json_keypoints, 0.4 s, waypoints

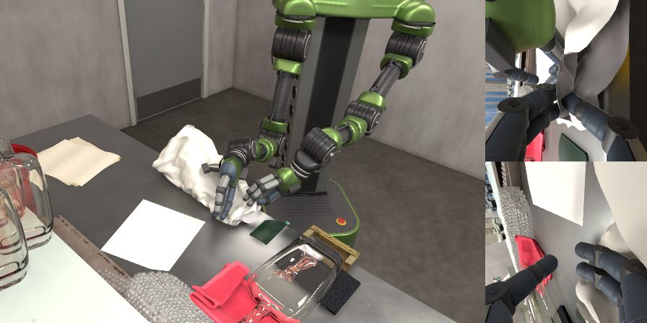R 663 -511 794, 80 -31 -52, -48 19 -86, 18, tips 0 -17 145, 12 18 147, -12 17 146. L 621 -419 793, 28 -88 -37, -23 31 -92, 0, tips 0 4 146, 12 -4 148, -12 -5 147. Camera 1350 -570 1403, -83 13 -55, 11 99 7
{"right": {"points": [567.0, -473.6, 856.0, 671.9, -514.3, 810.2, 653.8, -507.1, 778.0], "thumb": [0.0, -17.4, 145.4], "index": [11.5, 17.6, 146.9], "middle": [-11.5, 17.1, 146.4]}, "left": {"points": [586.9, -313.3, 837.9, 618.5, -416.2, 783.8, 623.2, -422.4, 802.2], "thumb": [0.0, 3.8, 145.6], "index": [11.5, -3.6, 147.6], "middle": [-11.5, -5.3, 146.9]}}

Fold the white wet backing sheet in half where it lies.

{"right": {"points": [567.6, -474.7, 853.3, 672.8, -515.6, 808.3, 654.3, -508.5, 775.1], "thumb": [0.0, -16.7, 145.4], "index": [11.5, 17.6, 147.9], "middle": [-11.5, 19.0, 147.4]}, "left": {"points": [586.8, -308.9, 838.5, 618.3, -411.7, 784.2, 623.0, -418.0, 802.6], "thumb": [0.0, -14.0, 135.8], "index": [11.5, 12.1, 139.5], "middle": [-11.5, 9.0, 139.7]}}
